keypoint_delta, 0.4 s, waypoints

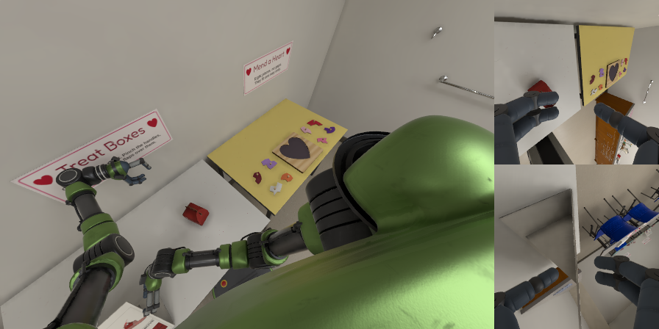R -388 835 -87, -27 58 -77, 63 -50 -60, 46, tips 0 -32 129, 12 31 131, -12 31 131. L -458 652 401, 57 74 36, 63 -67 40, 45, tips 0 32 130, 12 -31 131, -12 -31 131. Base. Camera 1810, 0 82 57, 100 0 0

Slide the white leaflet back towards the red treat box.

R498505492506496494494506505t500505500i500495500m500495500 L500500500503497502497503498t500500500i500500500m500500500 B500500500
